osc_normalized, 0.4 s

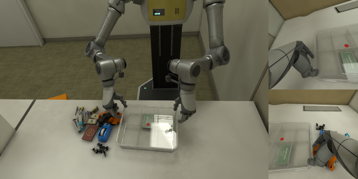R 656 -224 817, -4 48 -88, 87 -41 -27, 28, tips 13 20 134, 17 81 135, 7 47 80, -11 43 71. L 672 47 816, -16 -30 -94, -90 -33 27, 29, tips 13 -19 134, 16 -81 135, 7 -47 80, -11 -44 71. Camera 1240 -21 1546, -70 -15 -69, -11 99 -11

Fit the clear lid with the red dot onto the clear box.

[0.000, -0.068, 0.002, 0.000, 0.000, 0.000, 0.46, -0.005, -0.014, -0.001, -0.008, 0.015, 0.003, 0.000, 0.000, 0.000, 0.000, 0.000, 0.000, 0.005, 0.053, 0.004, 0.000, 0.000, 0.000, 0.47, -0.001, 0.016, 0.002, 0.000, -0.025, -0.003, 0.000, 0.000, 0.000, 0.000, 0.000, 0.000]
